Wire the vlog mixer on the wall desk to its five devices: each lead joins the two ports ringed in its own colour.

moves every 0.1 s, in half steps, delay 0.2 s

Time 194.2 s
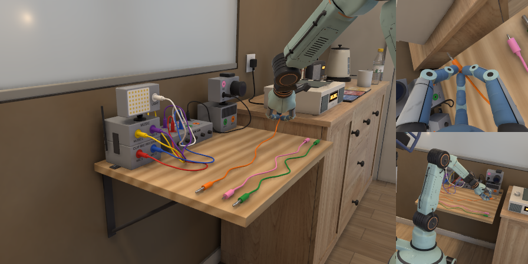C515 R570563529510571570492571430006t500483647i510503644m494501642e597466425

R475510536502444491500
R476512534503446490500
R475512536505446491500
R476510534506446492500
R476512534506446492500
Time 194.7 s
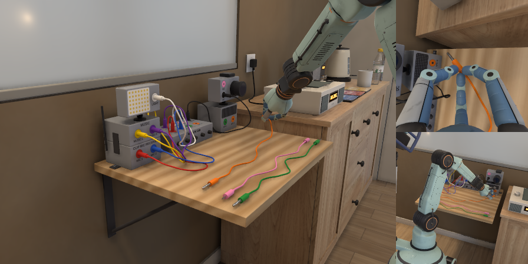C515 R562566539480570568534570438006t500483647i510503644m494501642e597468431

R477512530506452495500
R479512524505458496500
R477510523505464496500
R477512523504472498500
R478510518503482500500
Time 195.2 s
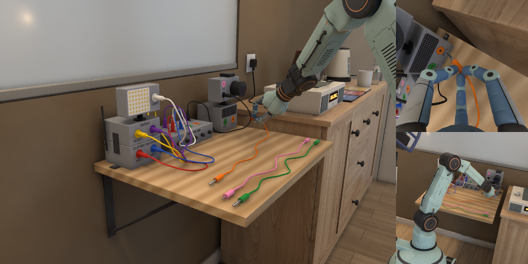C515 R555570546456569557562569464006t500483647i510503644m494500642e596473442

R483506515502494501500
R488504509
R494500505502500501500
hold
R500500500
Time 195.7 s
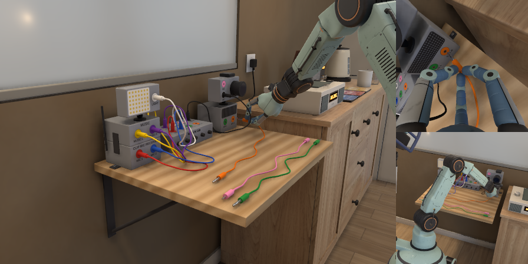C515 R550572550450569553566570472006t500483647i510503644m494500642e595478449

hold
hold
R497500500505498494500
R494500501509494485500
R493500502509494482500
R495500504511494483500
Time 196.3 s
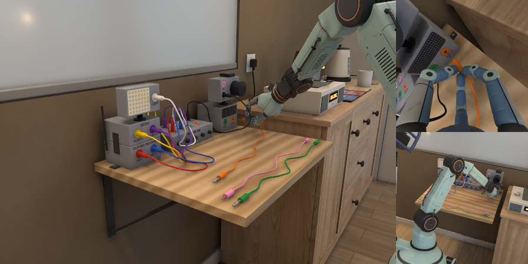C515 R550572550450568553566570473006t500483647i510503644m494500642e595478449

R493502502507496491500
R490504503
R491504505
R491504505501500498500
R491502505502500497500
